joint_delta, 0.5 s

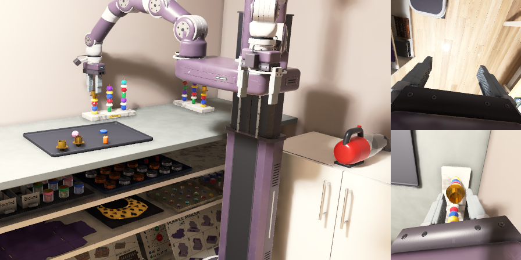R joints 76 59 15 63 0 43 92, 183 -683 137, -1 0 -100, 22 -98 -1, 42. L joints 34 8 19 116 0 37 -34, 325 363 309, 0 0 -100, 0 100 0, 94. Torso joints 871. Base. Camera 1281 1111 534, -67 -69 -26, -72 69 5

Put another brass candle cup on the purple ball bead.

R469423522569498486370500 B500500500
